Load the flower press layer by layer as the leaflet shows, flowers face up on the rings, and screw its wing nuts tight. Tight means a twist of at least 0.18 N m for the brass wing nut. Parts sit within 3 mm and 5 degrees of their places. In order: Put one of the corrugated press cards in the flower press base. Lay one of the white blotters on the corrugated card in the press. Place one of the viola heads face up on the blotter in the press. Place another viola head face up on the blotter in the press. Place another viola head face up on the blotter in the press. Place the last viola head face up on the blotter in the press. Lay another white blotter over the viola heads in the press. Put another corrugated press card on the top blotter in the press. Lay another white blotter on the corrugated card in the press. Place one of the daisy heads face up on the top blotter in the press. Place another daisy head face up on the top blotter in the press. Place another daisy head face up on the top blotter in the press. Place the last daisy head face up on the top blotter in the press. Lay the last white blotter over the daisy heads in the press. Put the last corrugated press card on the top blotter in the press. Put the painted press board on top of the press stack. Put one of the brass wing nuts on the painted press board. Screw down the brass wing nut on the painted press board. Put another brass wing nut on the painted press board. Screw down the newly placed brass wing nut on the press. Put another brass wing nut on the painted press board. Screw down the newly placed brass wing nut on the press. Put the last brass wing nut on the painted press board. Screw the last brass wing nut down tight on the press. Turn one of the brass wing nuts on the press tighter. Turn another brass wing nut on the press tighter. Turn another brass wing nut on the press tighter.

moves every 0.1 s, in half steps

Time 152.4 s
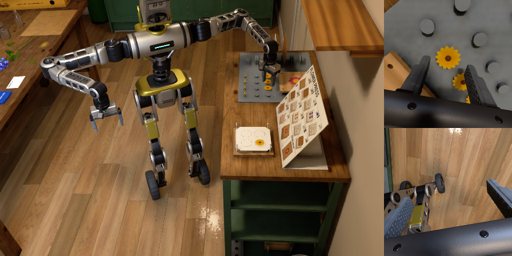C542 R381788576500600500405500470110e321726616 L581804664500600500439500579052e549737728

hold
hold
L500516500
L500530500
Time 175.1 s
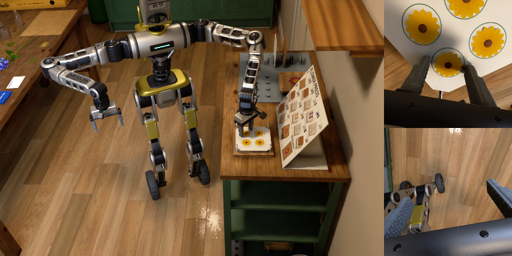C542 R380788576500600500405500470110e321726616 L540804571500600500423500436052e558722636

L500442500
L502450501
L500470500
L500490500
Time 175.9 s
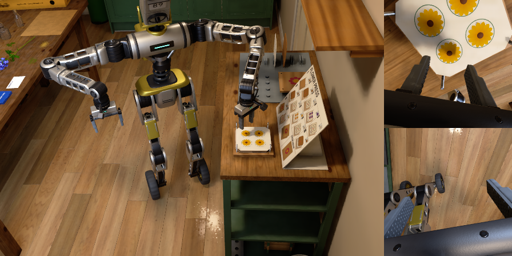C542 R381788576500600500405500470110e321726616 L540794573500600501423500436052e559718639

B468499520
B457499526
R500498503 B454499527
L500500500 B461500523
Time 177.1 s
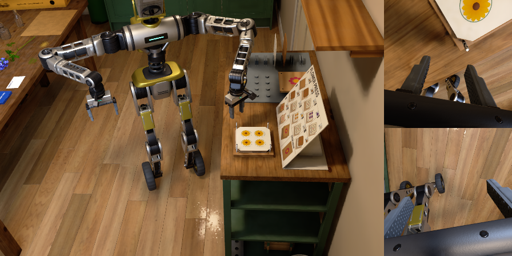C542 R372788597500600500404500471110e313726638 L531794592500600500423501437052e550718658

hold
hold
hold
hold
hold
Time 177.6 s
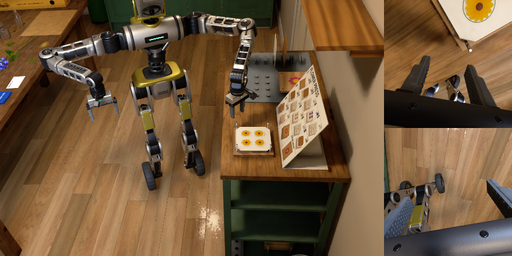C542 R372788597500600500404500470110e313726638 L532794593500600500423500437052e551718659

L512492526500504500500
L527482555500508500500
L539476578500512500500
L543472586500514500500
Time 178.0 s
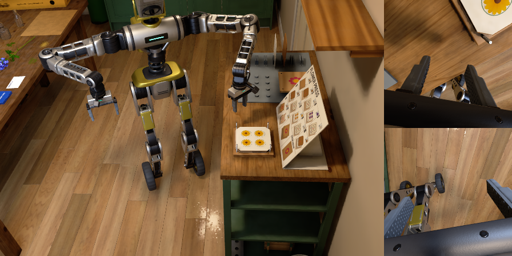C542 R372788597500600500405500470110e313726638 L537791603500600500419500441052e556717669

L544472590500514500500
L545472593500516500500
L546472594502516501500
L546474594502514501500
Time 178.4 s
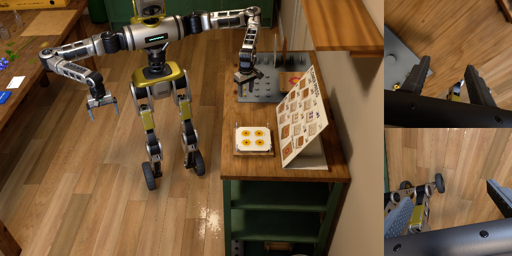C542 R372788597500600500404500470110e313726638 L546785623500600499413500450052e562719692

L547474593501514498500
L546476594501516498500
L546478594503516500500
L549478594503514500500
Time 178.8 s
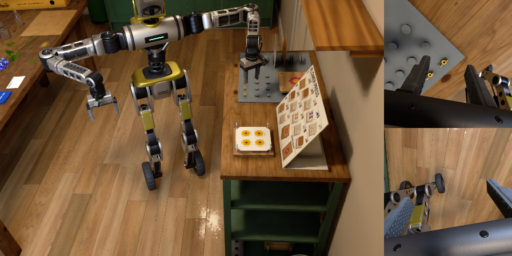C542 R372788597500600500404500470110e313726638 L556779643500600500408500461052e561725715

L548478595502514501500e470546588
L546480594500516500500
L546482594500516500500
L548482595503516500500
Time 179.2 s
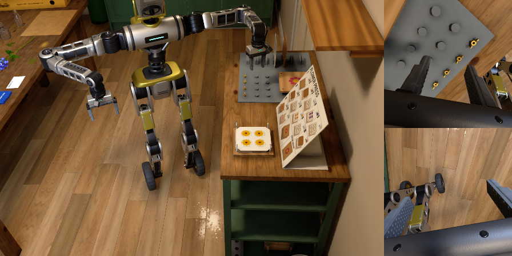C542 R372788597500600500404500470110e313726638 L566775664500600499404499471052e553735734

L549484597503516500500e461508561
L549486597503514500500e460486563
L548486595501514498500e459474557
L548486595500516500500e458462556
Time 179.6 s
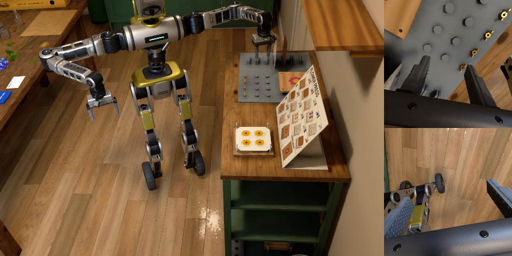C542 R372788597500600500404500470110e313726638 L575772682500600500402500481052e544734747

L548488595500516500500e460454547
L548488595501514498500e465458538
L549488594501514498500e471474528
L548490595500516500500e473494522
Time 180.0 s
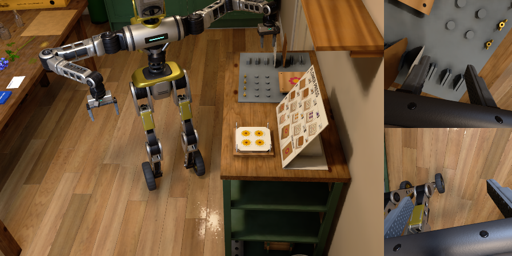C542 R372788598500600500404500470110e313727638 L586769705500600500400500494052e536726756

L548492595500516500500e483498514
L548496598501516498500e489498509
L548496595501516498500
L545496593501514498500
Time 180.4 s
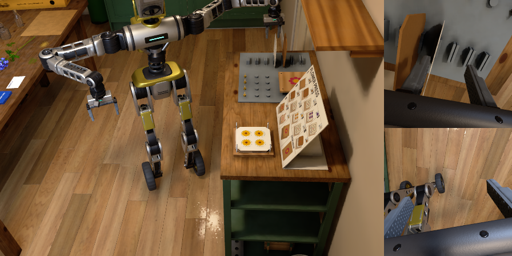C542 R372788597500600500404500470110e313726638 L596768726500600499400500506052e533726758

L539496580501512498500
L532498561500510500500
L517500533
L505500510501502498500
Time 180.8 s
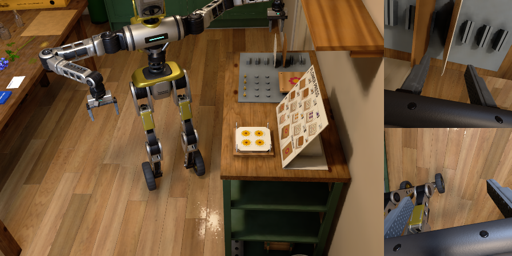C542 R372788597500600500404500470110e313726638 L602767740499600499401499513052e534724758

hold
hold
L499506483502500501467
L497514466
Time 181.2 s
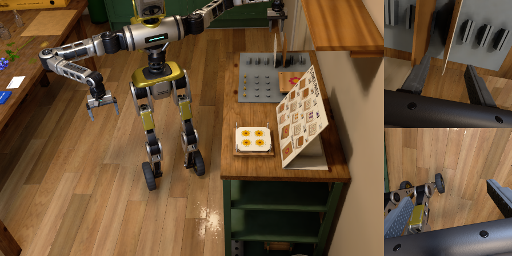C542 R372788597500600500404500470110e313726638 L602768739500600500401500513039e534724757

L497526461
L496536468
L497540482
L501534493
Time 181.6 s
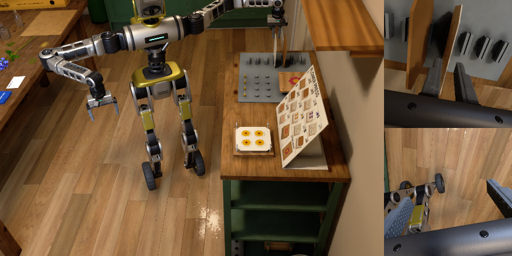C542 R372788597500600500404500470110e313726638 L602775732499600500401499513019e535726757

L500520500
hold
L500500500
hold
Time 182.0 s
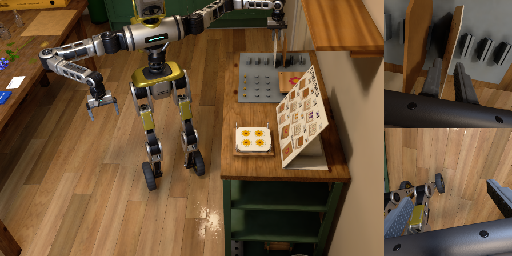C542 R372788597500600500404500470110e313726638 L602777732499600500401499513019e534727757

L500500500500502500481
hold
hold
hold
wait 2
